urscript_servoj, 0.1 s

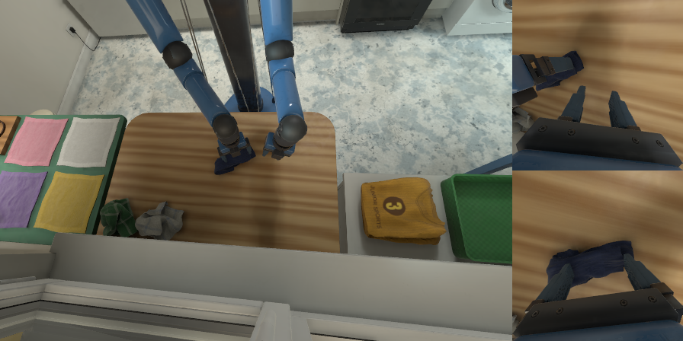R joints -37 21 70 -2 -91 14, 466 68 176, 2 -3 -100, -40 92 -3, 92. L joints 9 11 93 18 -109 -12, 488 216 240, -4 -31 -95, 13 94 -31, 44. Torso joints 717. Base. Camera 812 276 1028, -31 -14 -94, -8 99 -12
servoj([-0.6477, 0.3589, 1.2236, -0.0321, -1.5862, 0.2404]) # right
rq_move(5) # right
servoj([0.1639, 0.1937, 1.6218, 0.3215, -1.8990, -0.2072]) # left
rq_move(135) # left
set_torso([0.717])
set_base([0.000, 0.000, 0.0000])

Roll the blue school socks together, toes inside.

servoj([-0.6152, 0.3503, 1.2609, -0.0201, -1.6124, 0.2511]) # right
rq_move(16) # right
set_base([0.000, 0.000, -0.0001])
